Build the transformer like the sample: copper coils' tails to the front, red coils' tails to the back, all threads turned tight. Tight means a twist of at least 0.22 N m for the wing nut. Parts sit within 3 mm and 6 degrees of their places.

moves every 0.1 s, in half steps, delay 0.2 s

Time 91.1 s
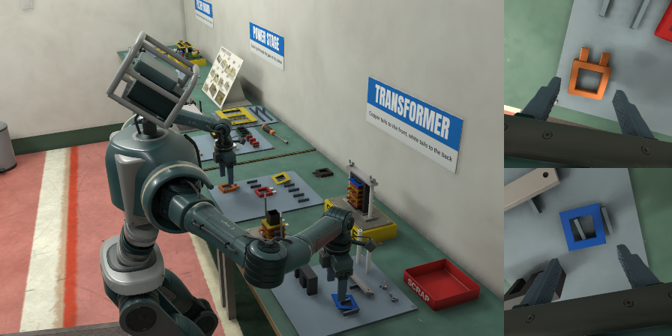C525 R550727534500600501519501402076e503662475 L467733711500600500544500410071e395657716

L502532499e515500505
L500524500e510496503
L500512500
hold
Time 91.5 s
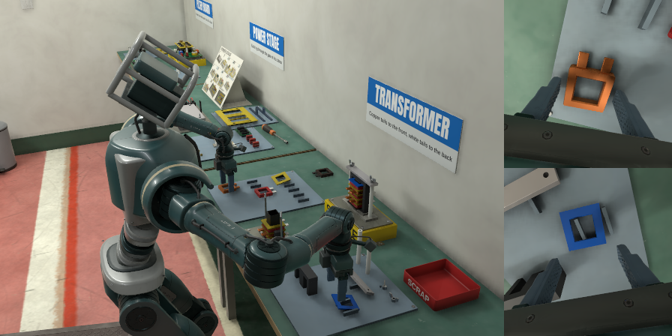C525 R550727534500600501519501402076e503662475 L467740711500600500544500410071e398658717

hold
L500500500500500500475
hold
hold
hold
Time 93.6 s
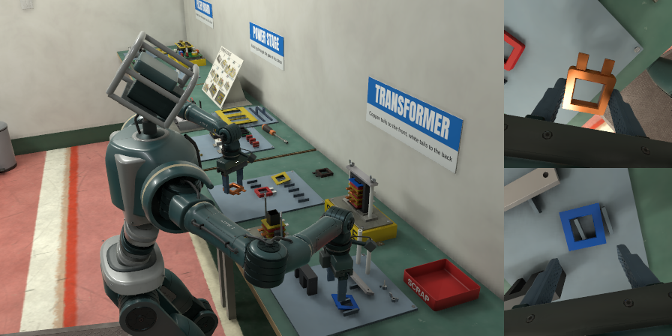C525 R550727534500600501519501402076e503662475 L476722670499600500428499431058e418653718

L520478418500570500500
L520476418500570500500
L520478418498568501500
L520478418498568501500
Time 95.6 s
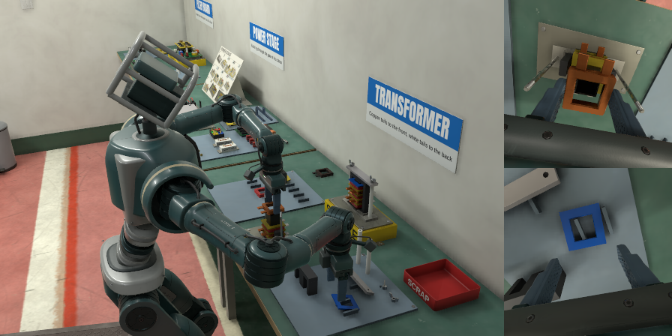C525 R550727534500600501519501402076e503662475 L510710615500600499465500594058e477648682

L497516499
L498516501
L500520500
L500526500
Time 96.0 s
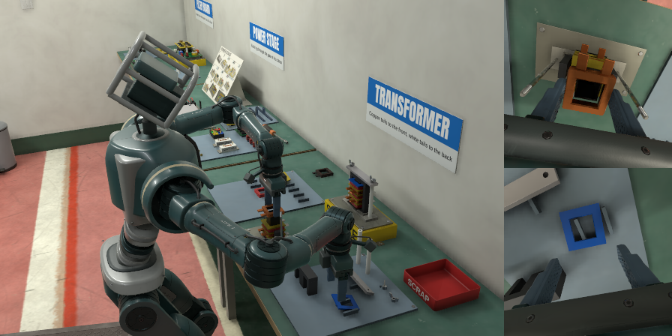C525 R550727534500600501519501402076e503662475 L510713615500600499465501594058e477649682

L500530500
L500532500
L500526500
L500518500500500500510
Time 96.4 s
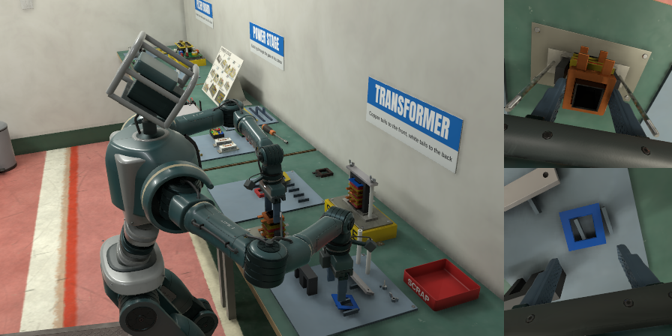C525 R550727534500600501519501402076e503662475 L510719615500600499465500594058e478652681

hold
hold
L500500500
hold
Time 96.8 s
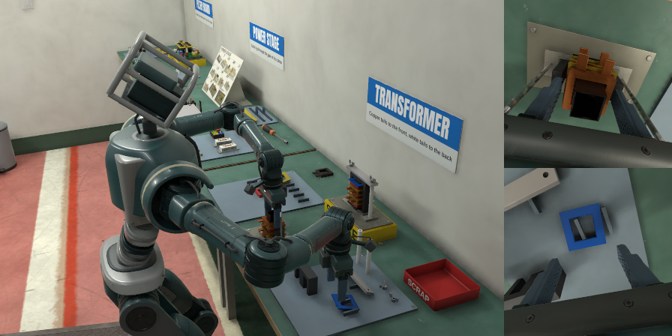C525 R550727534500600501519501402076e503662475 L510722615500600499465500594068e478654681

hold
L500480500
L500456500500498500500
L500432500499494498500
L500416504499490498500
L501412519499478498500e482448515
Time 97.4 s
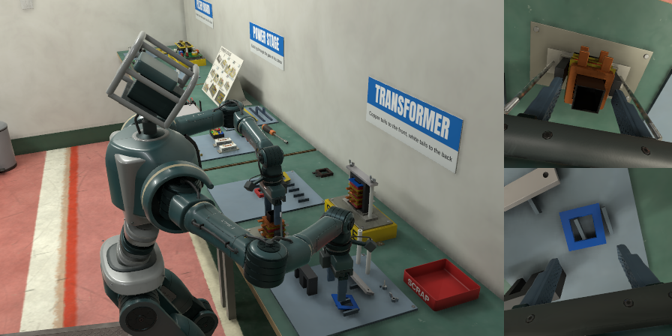C525 R550727534500600501519501402076e503662475 L510718615500600499465501594068e478652681

L503424537497466497500
L506462568496462495500
L509502593499460496503
L509522603499460496500
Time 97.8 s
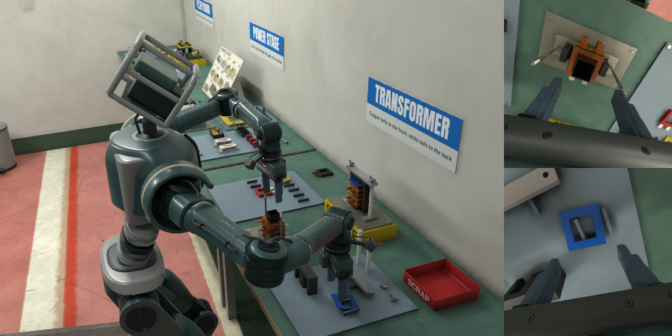C525 R550727534500600501519501402076e503662475 L511699619502600498450503586068e473642686

L509528603498460494500
L509528603500460494500
L507528602500462496500
L508528602500462496500e444510538
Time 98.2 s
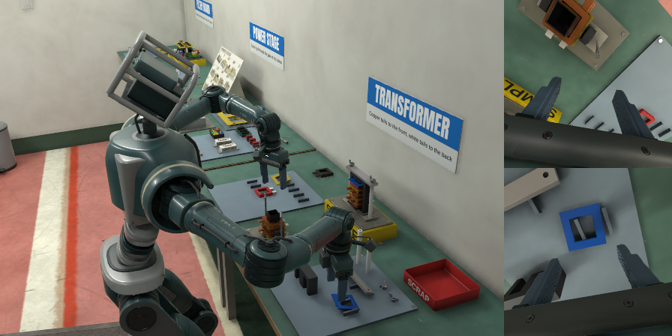C525 R550727534500600501519501402076e503662475 L513702641507600498426507567071e461645699

L508526602502462495500
L509526603502462495503
L507528604502462495500
L507528604502462493500
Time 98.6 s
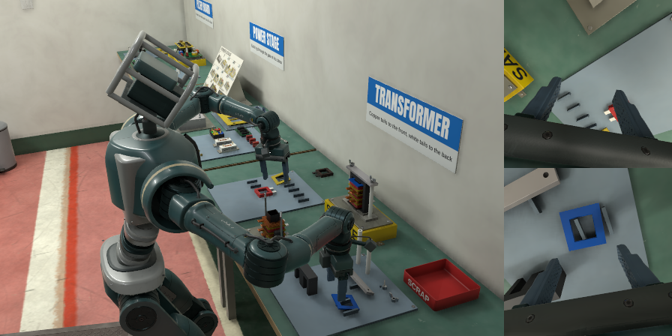C525 R550727534500600501519501402076e503662475 L515708664511599501410510542071e449648708

L509526603502462493500
L507526602504462494500
L507526604505460496500
L507526604503462497500e493506503
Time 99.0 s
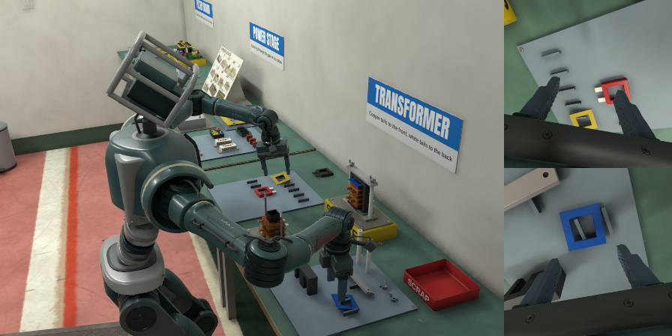C525 R550727534500600501519501402076e503662475 L517715687514599505402514514074e441652712

L507528602504462494503
L506530596504464494500
L504536584503468497500
L504536556504476499500
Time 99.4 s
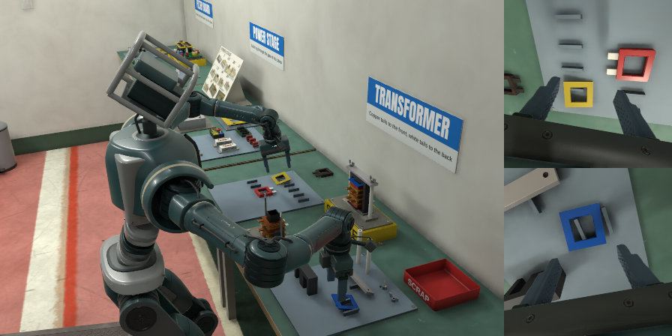C525 R550727534500600501519501402076e503662475 L519721710515598512403517485074e438654714

L504532528504486499500
L502518510
hold
hold
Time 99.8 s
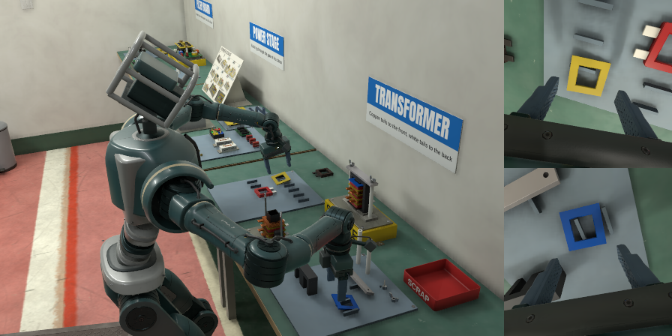C525 R550727534500600501519501402076e503662475 L520728723514598517407519467077e439657713

hold
hold
L503512501497500499500
L503526503495500498500
L504536505495502498500
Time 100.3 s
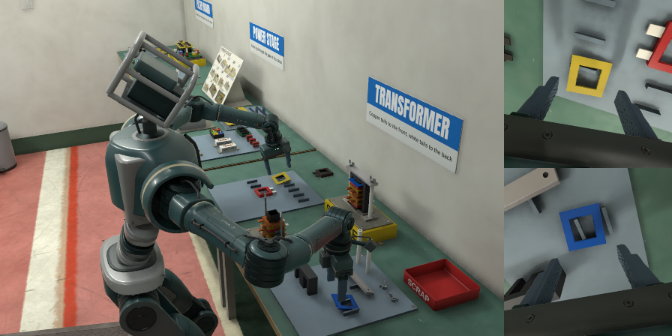C525 R550727534500600501519501402076e503662475 L520729724514597518408519467077e439658713

L507538506494502496500
L506532504
L503524503497500499500
hold
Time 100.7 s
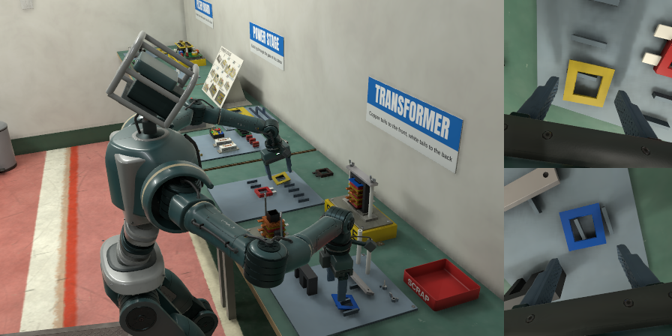C525 R550727534500600501519501402076e503662475 L521736725516598513408520467077e440661712

L500504500
hold
L500500500500500500474
hold
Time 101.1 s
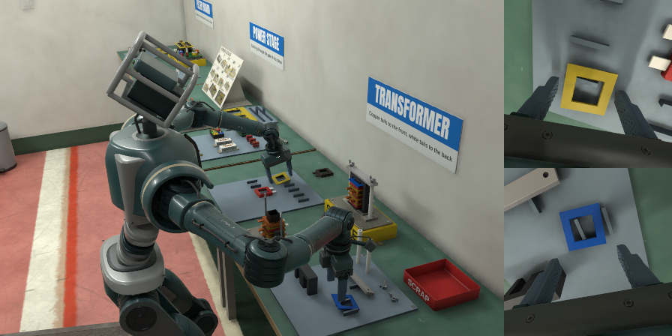C525 R550727534500600501519501402076e503662475 L521739725516598512408520467077e441663712

hold
hold
hold
hold
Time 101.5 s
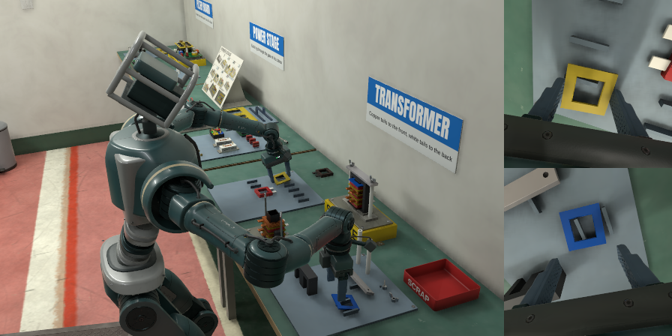C525 R550727534500600501519501402076e503662475 L521739725517598512408520467061e441663712

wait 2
L500480500
L500458496
L503448469499500503500
L506452438495500504500
Re500502500 L510460413495500504500e513476495
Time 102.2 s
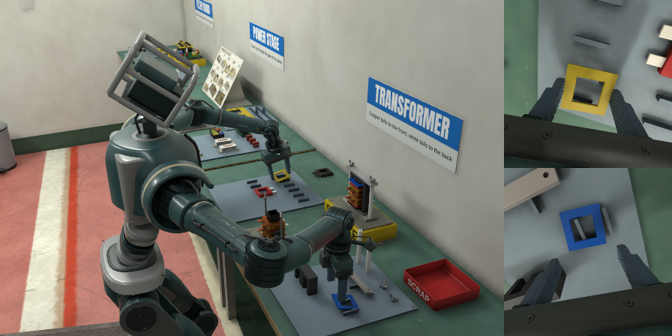C525 R550727534500600501519501402076e503662475 L521735725517598512408520467061e440661712

L509470400495500504500e519480493
L510474396495500504500e526486490
L512474395493500505500e533490485
L511476393493500505500e536490482
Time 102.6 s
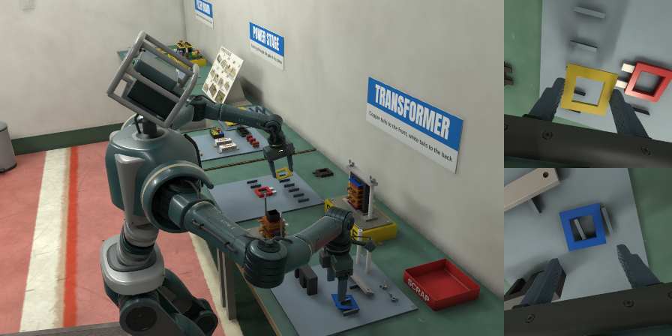C525 R550727534500600501519501402076e503662475 L523726707514599509407516466061e443656712

L511476393495500504500e541484478
L510476396495500504500e544486475
L510474396493500505500
L510476396493500505500
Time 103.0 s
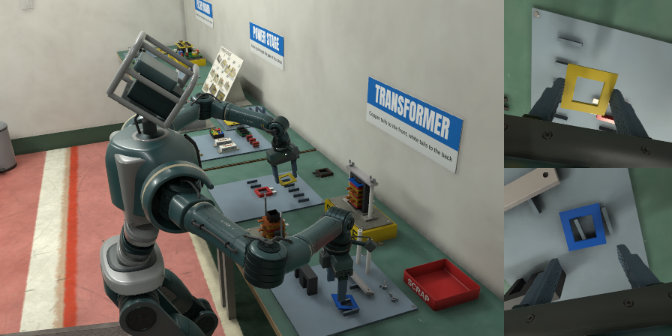C525 R550727534500600501519501402076e503663475 L525720683511599505407512465061e451653708

L512476395495502504500
L512476395495502504500
L508476397493500503500
L504478396493500503500
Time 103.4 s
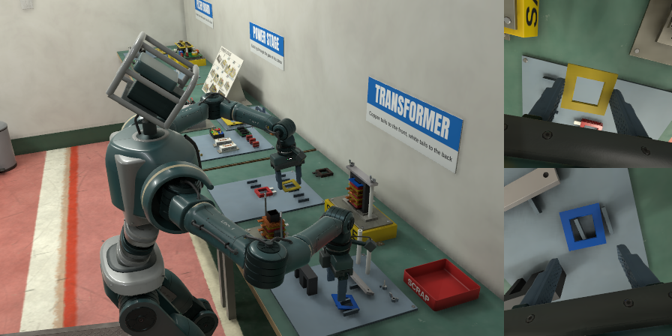C525 R550727534500600501519501402076e503663475 L527715660507600501406507466061e461651700

L495480395495500504500
L480486396495500504500
L463492403494500502500
L446502418496500501500e516492479
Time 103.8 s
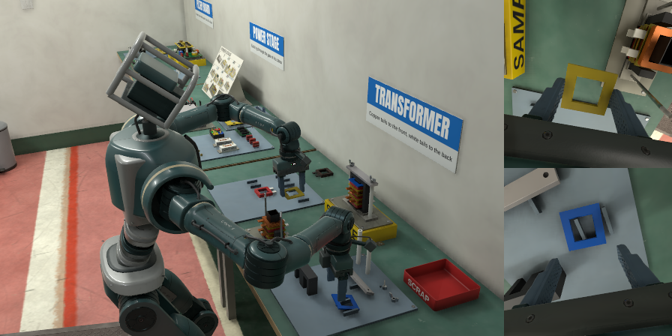C525 R550727534500600501519501402076e503663475 L527710637504600497406503465061e471650690

L435508435497500503500
L444510459
L461510476
L479506491498500501500
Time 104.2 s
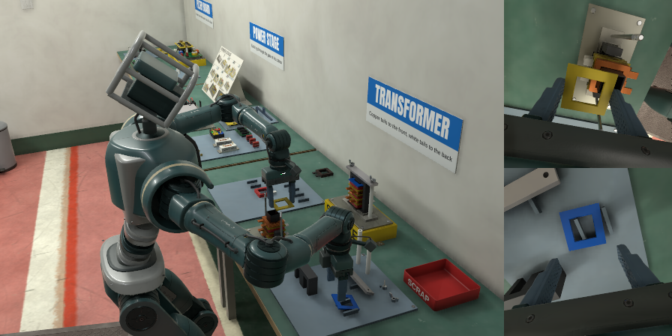C525 R550727534500600501519501402076e503662475 L516709618502600495406500465061e475648684

L493502498
hold
hold
L502506499
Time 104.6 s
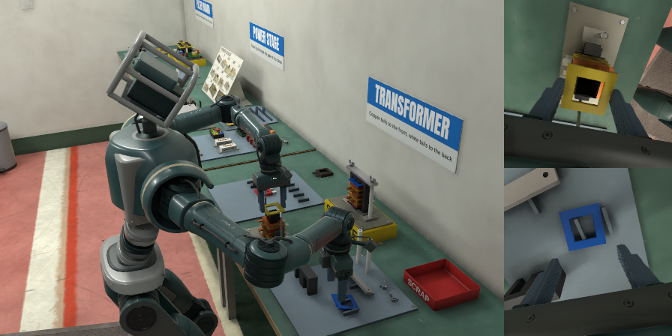C525 R550727534500600501519501402076e503662475 L510711615502600494406500465061e475649685

L499514498
L499518498
L500518500497500499500
L500522500
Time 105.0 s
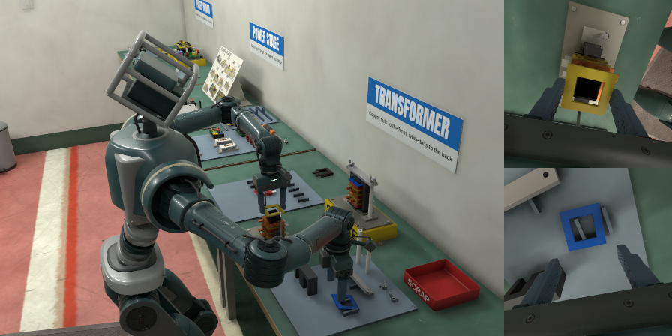C525 R550727534500600501519501402076e503662475 L510713615502600494406499465061e475650684

L500528500
L500524500
L500518500500500500510
hold
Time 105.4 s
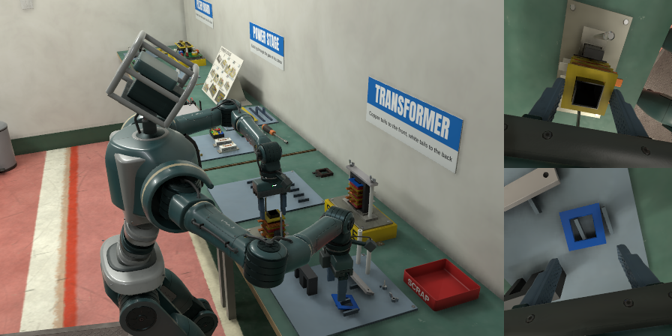C525 R550727534500600501519501402076e503662475 L510718615502600493406499465061e475653685

L500502500
hold
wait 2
L500482500
L500460500500498500500
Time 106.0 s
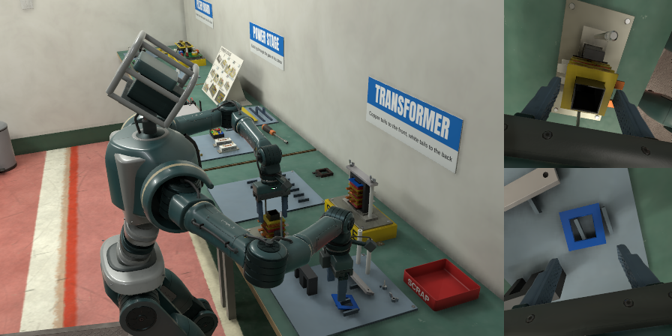C525 R550727534500600501519501402076e503662475 L510720615502600493406499465071e476654685

L500434500500492500500
L500420504503484501500
L498422529503472501500
L496442557501460502500
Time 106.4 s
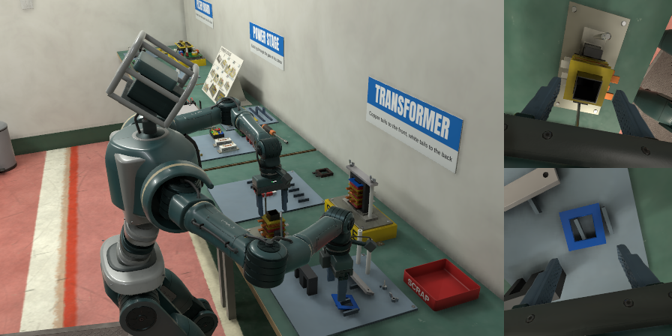C525 R550727534500600501519501402076e503662475 L510711615502600493407500462071e475650685

L492468582501452502500e451476551
L492492597503450501500
L491506600503452501500
L491512602501452502500
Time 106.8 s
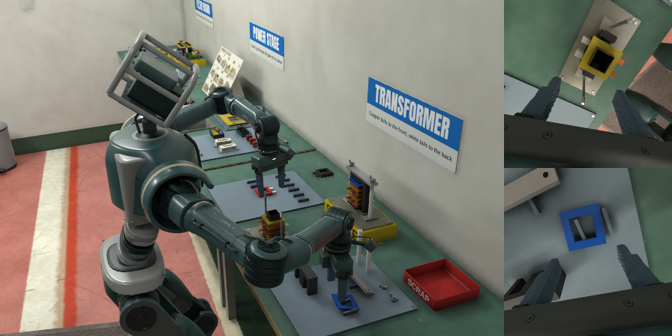C525 R550727534500600501519501402076e503662475 L509698626503600495422499438071e468642692

L491514600501456502500
L491516600503456503500
L491516600503454503500
L491516600501454502500
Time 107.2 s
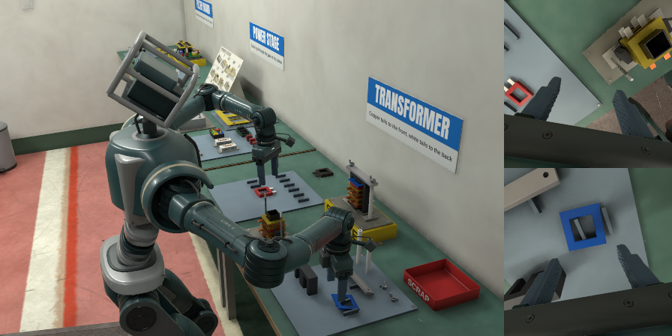C525 R550727534500600501519501402076e503662475 L508700649504600497449499414071e454644704

L491516600501456502500e445504525
L491518600501456502500
L491524595501456502500
L490536592501456502500
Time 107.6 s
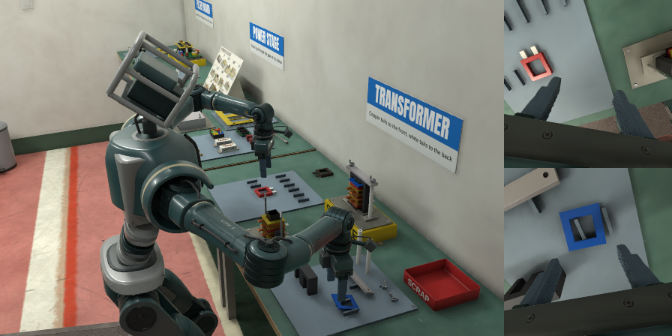C525 R550727534500600501519501402076e503662475 L506704671502600499482499402071e441646712

L491552583501458502500
L494566569501462502500
L496576551501468502500
L497576533501478502500
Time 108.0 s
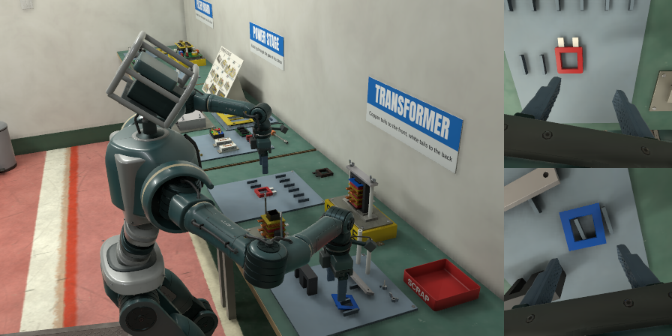C525 R550727534500600501519501402076e503662475 L504712691501600499516499401071e433650715

L498562518500486500500
L500542504
L500520500502498499500
hold
